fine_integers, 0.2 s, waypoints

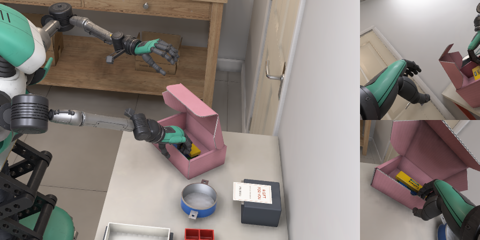R 655 -86 945, 15 13 -98, 75 63 20, 34, tips 15 22 125, 21 71 125, 4 71 126, -13 72 122, -28 74 109. L 597 207 1084, 80 -30 -51, -40 37 -84, 70, tips 15 -4 125, 21 -89 125, 4 -89 125, -13 -90 122, -27 -91 109. Base. Camera 725 -1425 2095, -3 79 -61, 99 9 6
65462,-8597,94494,12790,27641,2869,3393,1498,2225,12466,2136,7103,12537,417,7132,12570,-1281,7155,12154,-2763,7365,10936,59692,20700,108391,-11049,20005,-9791,6992,1538,-435,12456,2087,-8908,12530,405,-8946,12546,-1267,-8976,12176,-2720,-9085,10863,0,0,0

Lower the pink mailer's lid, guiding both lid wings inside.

65455,-8584,94529,12788,27639,2871,2386,1498,2825,12466,2136,6603,12537,417,6531,12570,-1281,6655,12154,-2763,6865,10936,59693,20706,108381,-11053,20005,-9794,7022,1543,-417,12454,2081,-8973,12522,407,-8961,12548,-1262,-9023,12170,-2734,-9137,10845,1,11,0
